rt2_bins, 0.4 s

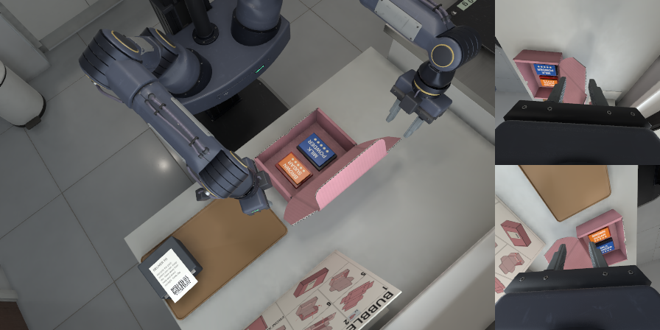R 568 -214 207, 4 25 -97, -93 36 5, 44. L 648 135 218, 1 -31 -95, 100 0 1, 44. Base. Camera 821 -306 1051, -37 12 -92, 61 78 -14

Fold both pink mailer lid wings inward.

0 181 130 127 135 117 187 153 128 129 114 128 128 130 154 128 128 128
